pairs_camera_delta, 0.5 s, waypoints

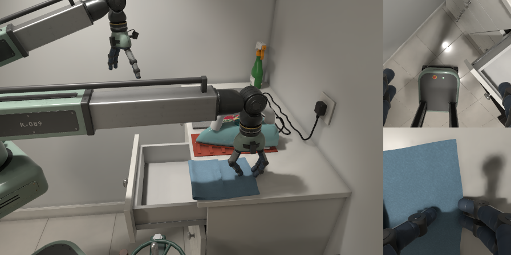R 171 134 862, 6 84 54, 99 -9 4, 26, tips 0 -22 145, 12 22 147, -12 22 147. L -255 -220 1072, 0 84 54, 77 34 -54, 126, tips 0 75 145, 12 -74 147, -12 -74 147. Camera 1546, 0 -84 -54

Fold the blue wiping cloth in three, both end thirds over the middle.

R: position x=-13 y=+3 z=+1 rotation rx=-0.4 ry=-1.6 rz=+2.6 grip=+3 thumb thumb_x=+0 thumb_y=-3 thumb_z=+1 index index_x=+0 index_y=+0 index_z=+0 middle middle_x=+0 middle_y=+0 middle_z=+0 | L: position x=+0 y=+0 z=+0
